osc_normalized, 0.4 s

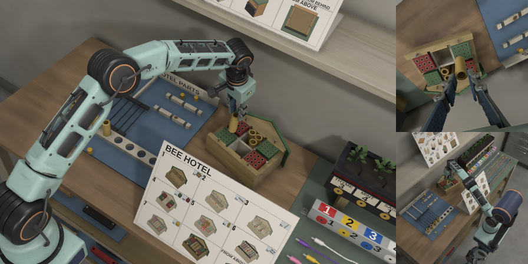R 701 -201 213, 23 -6 -97, 26 96 0, 26. Base. Camera -168 -488 1201, 57 27 -78, 53 -84 9

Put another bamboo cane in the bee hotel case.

[0.167, -0.266, -0.120, -0.008, 0.006, 0.060, 0.77, 0.000, 0.000, 0.000]
